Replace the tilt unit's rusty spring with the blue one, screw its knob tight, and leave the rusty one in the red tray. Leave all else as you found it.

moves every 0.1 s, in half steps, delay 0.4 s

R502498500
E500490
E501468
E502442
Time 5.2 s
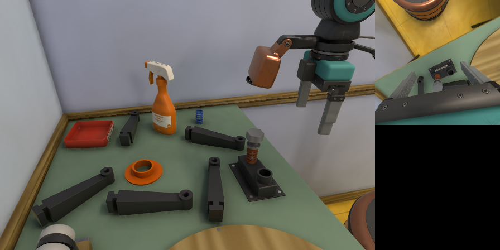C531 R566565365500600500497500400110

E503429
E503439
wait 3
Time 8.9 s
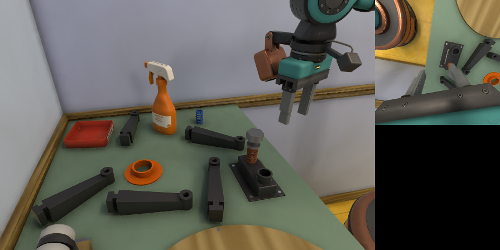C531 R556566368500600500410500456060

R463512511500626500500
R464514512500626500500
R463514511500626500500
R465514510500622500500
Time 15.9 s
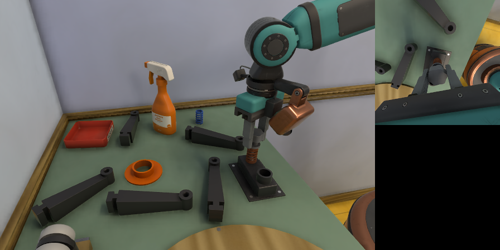C531 R540585372500600500564500577040

hold
hold
hold
R502498500
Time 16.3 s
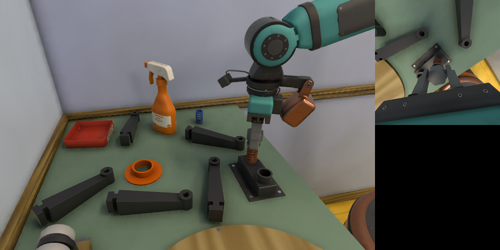C531 R540585372500600500525500597040

hold
hold
hold
R502498500500500500514
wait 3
R502498500500516500500
R502496500500556500500
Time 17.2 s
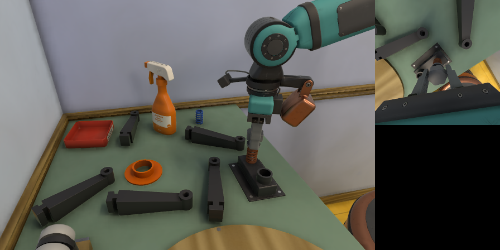C531 R540585372501600500524500597054

R500494500500596500500
R500494500501626502500
R501496502501638502500
R503498500500644500500
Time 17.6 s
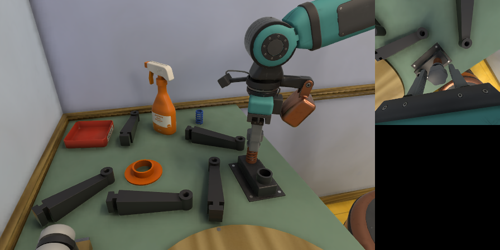C531 R540585372501600500539500592054

R503500500500646500500
R502500501500646500500
R502500501500646500500
R502498500500646500500
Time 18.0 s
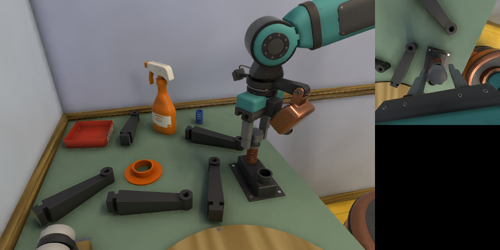C531 R540584372500600500588500547054

R502498500500646502500
R502498499501646502500
R502498499501646502500
R501498499500646500500
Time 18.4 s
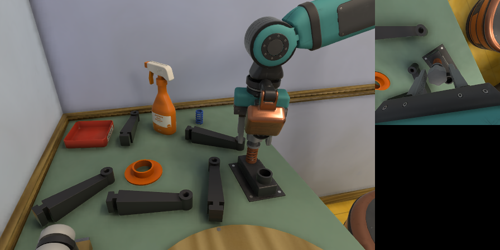C531 R540585373501600500594499466054

R500498500500646500500
R502498501500646500500
R502498500500646500500
R502496500500646502500
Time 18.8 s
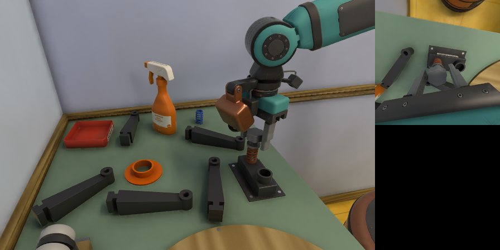C531 R540585372500600500538500407054

R502496500500646502500
R502498499500646500500
R503498500500646500500
R500498500500646500500
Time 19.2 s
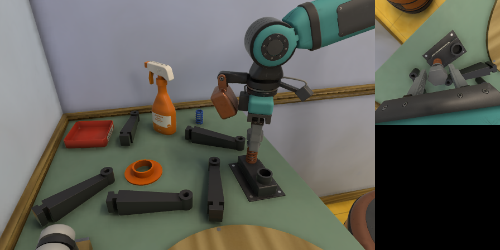C531 R540585372500600500447500415054

R502498501500646500500
R502498499500646500500
R502498500500644498500
R502498500500644498500
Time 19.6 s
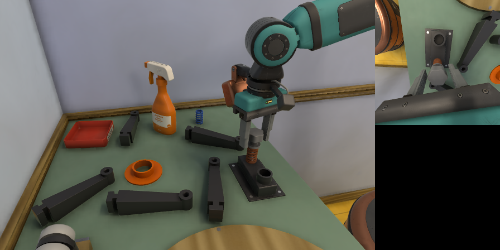C531 R540585373500600500404500472054

R500498500500646500500
R502498499500646500500
R501496499500636500500
R503496499500594500500
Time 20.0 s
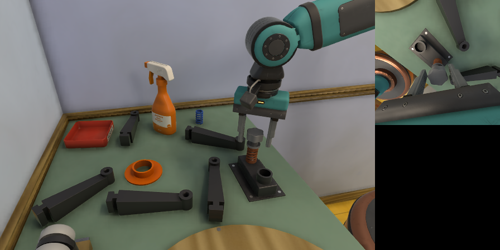C531 R540585372500600500415500552054

R502498501500550500500
R502498501
R502498500500504500460
R502498500500500500460
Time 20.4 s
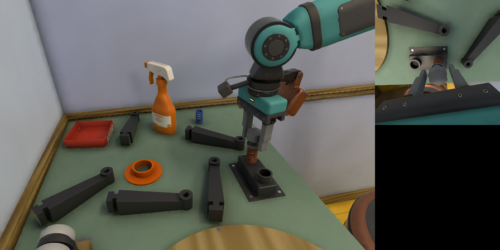C531 R540585372500600500478500598054

R502498500500500500460
R502498498500498500490
R502498498500488500490
R502496498500448500490
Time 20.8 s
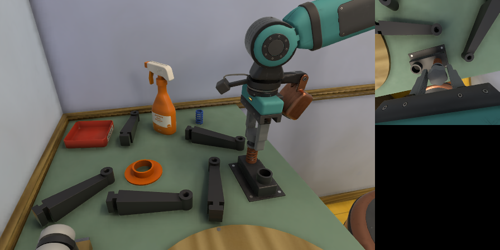C531 R540585373500600500482500598040

R502496500500404500500
R502496499500370500500
R503494499500358500500
R503494499500354500500
R501494499500354500500
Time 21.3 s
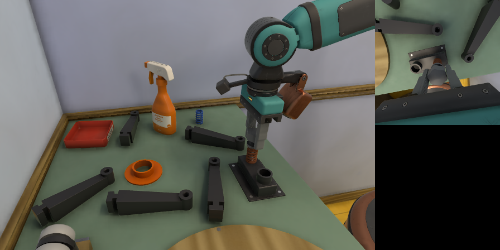C531 R540585373500600500461500592040

R502492499500354500500
R502492499500354500500
R502492500500354500500
R502492498500354500500
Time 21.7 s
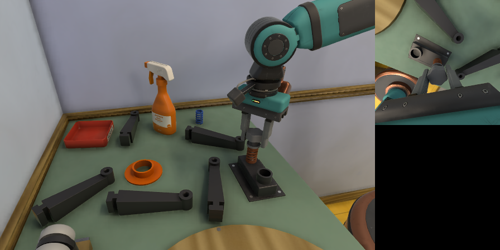C531 R540585373500600500406500534040

R502492499500354500500
R503492499500354500500
R503492500500354500500
R502492499500354500500
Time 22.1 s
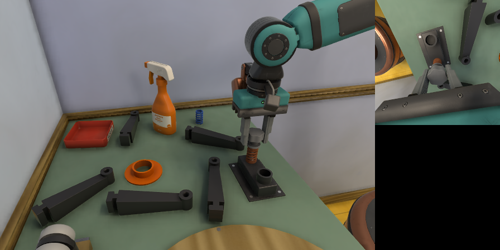C531 R540585373500600500407500462040

R502492499500354500500
R502492500500354500500
R502492500500354500500
R502492498500354500500
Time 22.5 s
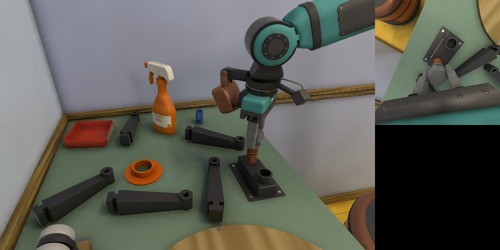C531 R540585373500600500466500406040

R503492499500354500500
R503492499500354500500
R503492500500354500500
R503492501500354500500
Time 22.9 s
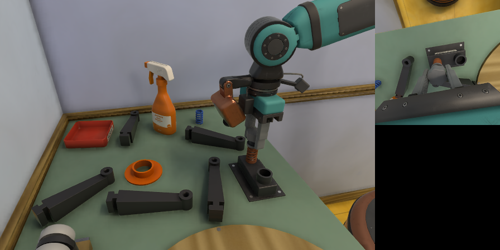C531 R540585372500600500556500417040

R502492499500354500500
R502492500500354500500
R502492500500354500500
R502492501500354500500
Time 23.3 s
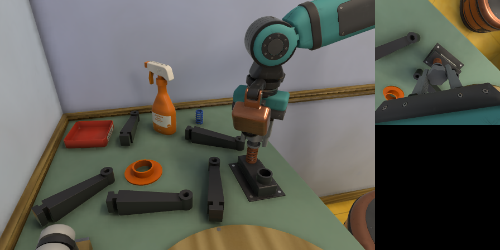C531 R540585372500600500599500485040

R503492499500354500500
R503492500500364500500
R502492499500404500500
hold
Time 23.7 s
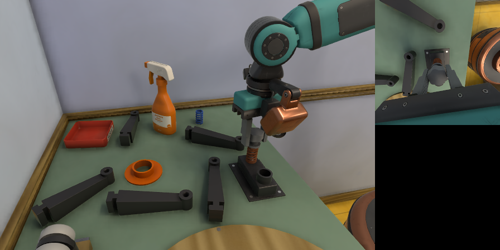C531 R540585372500600500577500564040

hold
hold
hold
R502498500
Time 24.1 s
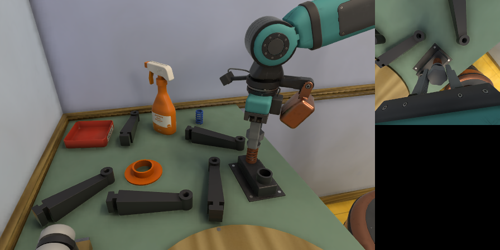C531 R540585373500600500526500597040

hold
hold
hold
R502498499500500500514
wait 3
R502498500500504500500
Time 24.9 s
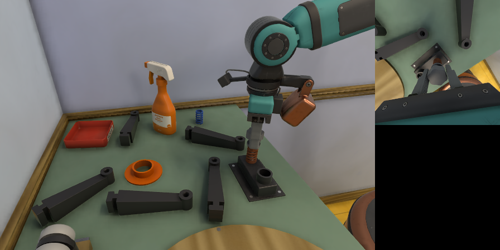C531 R540585372500600500525500597046

R502496500500542500500
R502494499500586500500
R502494499500626500500
R503496501500642500500
R501498502500646500500
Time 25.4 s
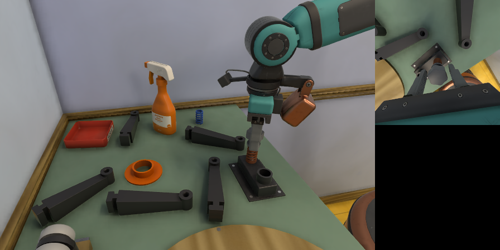C531 R540585372500600500529500596054

R501500501499646501500
R500500500499646502500
R503500499499646502500
R502498500500646500500
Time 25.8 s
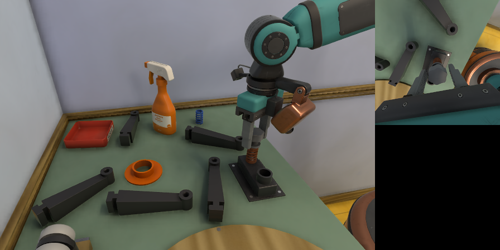C531 R540584372501600500586499550054

R502498500500646500500
R502498499500646500500
R502498499500646500500
R503498500500644500500
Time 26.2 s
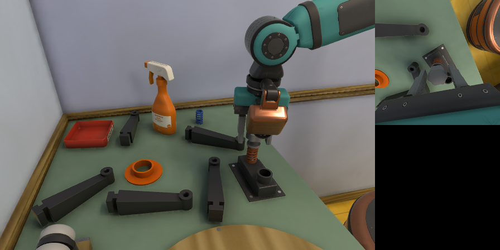C531 R540585372500600500595500469054

R502498501500644500500
R502498501502646501500
R502498500502646500500
R502496498500646500500
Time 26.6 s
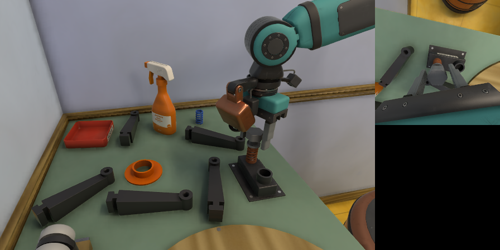C531 R540585372500600500532500405054

R502496500500646500500
R502496499500646500500
R502498499500646500500
R501498499500646500500
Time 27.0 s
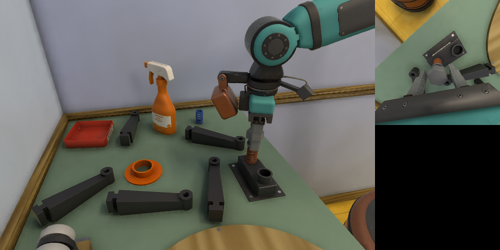C531 R540585372500600500451500413054

R502498501500646500500
R502498501500646500500
R502498500500646500500
R502498500500646500500
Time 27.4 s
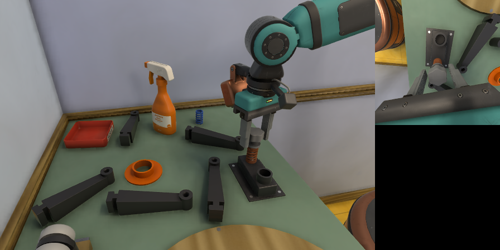C531 R540584372500600500405500468054

R502498499500646500500
R500498500500646500500
R502498499500640500500
R500498500500604500500
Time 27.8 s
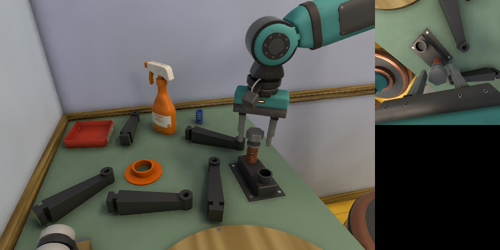C531 R540585372500600500413500549054

hold
R502496501
R502496500498504498460
R502496500500500500460
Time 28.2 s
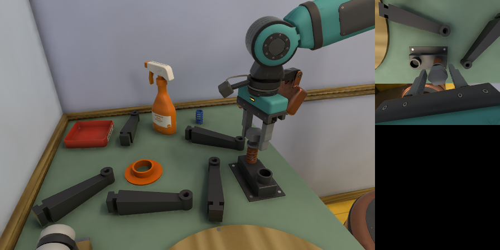C531 R540585372500600500478500597054

R502498500500500500460
R502498500500500500490
R502498500500494500490
R502498500500458500490
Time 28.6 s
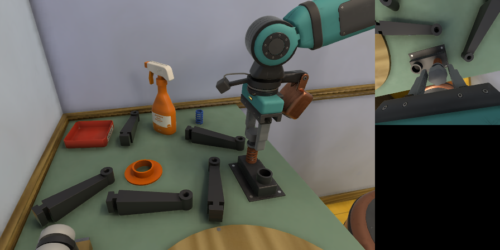C531 R540584373500600500482500598039

R502498500500412500500
R502496499500374500500
R503496499500358500500
R503496499500356500500
R501496499500354500500
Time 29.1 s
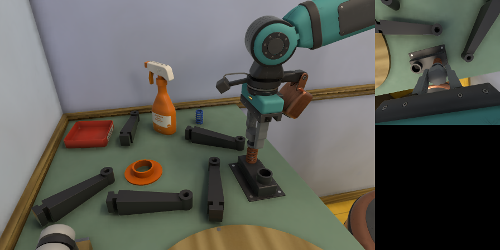C531 R540584373500600500471500596039

R502494499500354500500
R502494499500354500500
R502494500500354500500
R502494500500354500500
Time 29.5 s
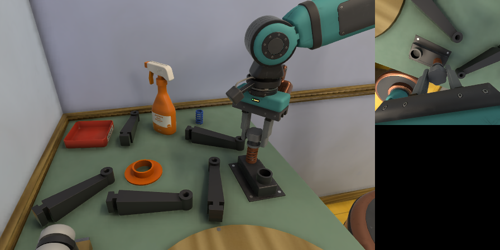C531 R540584373500600500407500538039

R502494499500354500500
R503494499500354500500
R503494500500354500500
R503494500500354500500
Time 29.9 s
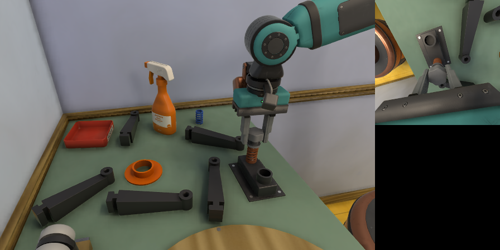C531 R540584373500600500410500457039

R502494499500354500500
R502494499500354500500
R502494500500354500500
R502494498500354500500
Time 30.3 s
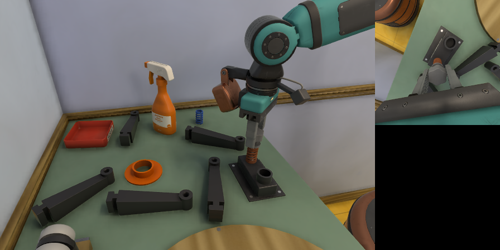C531 R540584373500600500462500408039

R503494499500354500500
R503494499500354500500
R503494500500354500500
R503494501500354500500
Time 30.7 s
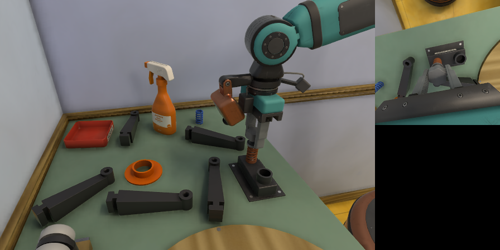C531 R540584372500600500543500410039

R502494499500354500500
R502494500500354500500
R502494500500354500500
R502494500500354500500
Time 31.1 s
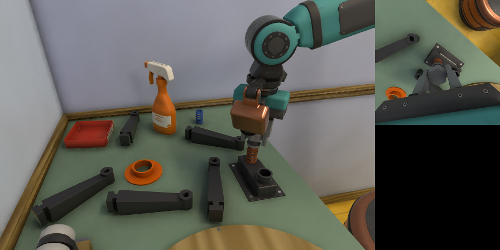C531 R540584372500600500598500481039

R503494499500354500500
R503494500500360500500
R503494500500396500500
R502494499500442500500
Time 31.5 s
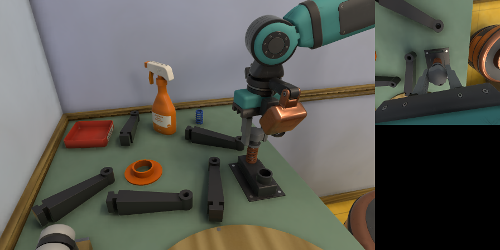C531 R540584372500600500586500552039

hold
R502494499
hold
hold
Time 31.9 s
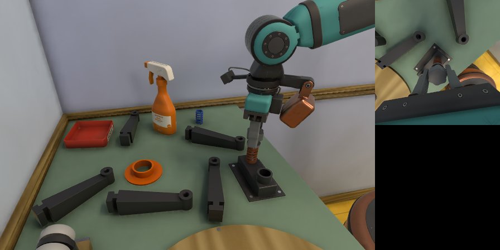C531 R540584372500600500527500596039

R502498499
hold
hold
hold
R502498499500500500515
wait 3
R502498499500514500500
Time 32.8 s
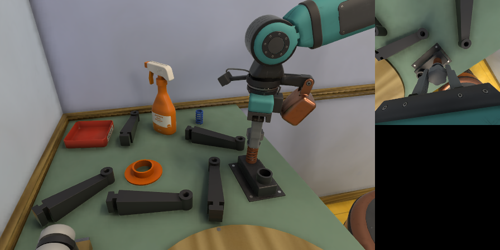C531 R540584372500600500525500597039

R502496499500554500500
R502496499500598500500
R503496501500630500500
R503498501500644500500
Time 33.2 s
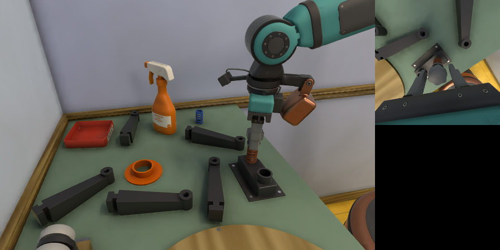C531 R540584372500600500526500596054

R501498502500646500500
R500498500500646500500
R500500500500646500500
R502500501499646502500
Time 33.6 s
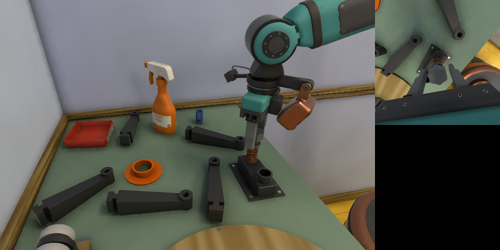C531 R540584372500600500571500571054

R502500500500646502500
R502498500500646502500
R502496499500646500500
R502498499500646500500
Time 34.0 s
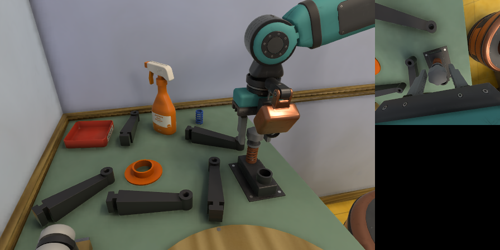C531 R540584372501600500600499494054

R503498500500646500500
R503498499500646500500
R502498501500646500500
R502496500500646500500
